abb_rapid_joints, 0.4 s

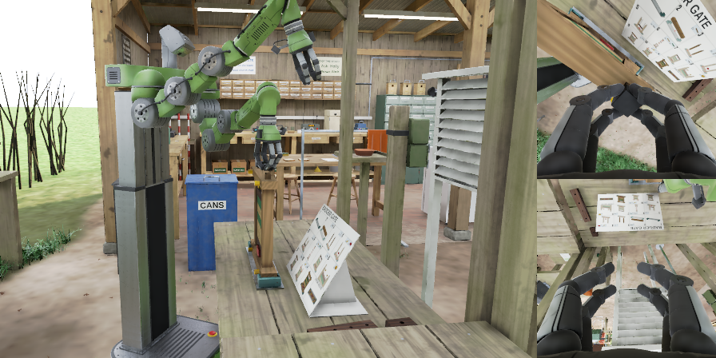R joints 3 118 -5 19 131 151 2, 700 -179 1441, 31 20 -93, -50 87 2, 31, tips 18 -24 147, 18 23 147, -18 24 146, -18 -24 147. L joints -36 42 67 8 110 159 -57, 529 -124 1135, 0 1 -100, 92 -40 0, 4, tips 19 10 145, 18 -11 145, -18 -9 146, -18 12 145. Torso joints 734. Base. Camera 1112 -1545 1364, -37 91 -18, 93 38 1
T_ROB_R: MoveAbsJ [3.1,118.3,-5.3,19.2,131.1,150.7,2.2], vmax, fine, tool0;
T_ROB_R: g_MoveTo 30.6;
T_ROB_R: Set_thumb [18.4,-23.7,146.7];
T_ROB_R: Set_index [18.4,22.9,146.8];
T_ROB_R: Set_middle [-18.4,23.7,146.4];
T_ROB_R: Set_ring [-18.4,-23.7,146.5];
T_ROB_L: MoveAbsJ [-35.9,42.2,66.7,7.7,110.2,158.7,-57.3], vmax, fine, tool0;
T_ROB_L: g_MoveTo 4.3;
T_ROB_L: Set_thumb [19.3,9.7,145.1];
T_ROB_L: Set_index [18.4,-10.6,145.4];
T_ROB_L: Set_middle [-18.4,-8.8,145.7];
T_ROB_L: Set_ring [-18.4,11.7,145.5];
Set_torso [733.9];
Set_base [0.0,0.0,0.0];

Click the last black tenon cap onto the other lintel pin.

T_ROB_R: g_MoveTo 30.8;
T_ROB_R: Set_index [18.4,23.0,146.5];
T_ROB_R: Set_middle [-18.4,23.2,146.3];
T_ROB_R: Set_ring [-18.4,-23.7,146.7];
T_ROB_L: MoveAbsJ [-35.8,40.6,66.1,10.1,110.7,158.5,-55.4], vmax, fine, tool0;
T_ROB_L: g_MoveTo 0.0;
T_ROB_L: Set_thumb [15.4,-19.5,127.8];
T_ROB_L: Set_index [23.4,35.4,107.3];
T_ROB_L: Set_middle [-13.4,37.2,105.7];
T_ROB_L: Set_ring [-13.4,-35.3,105.5];
Set_base [0.1,0.0,0.0];
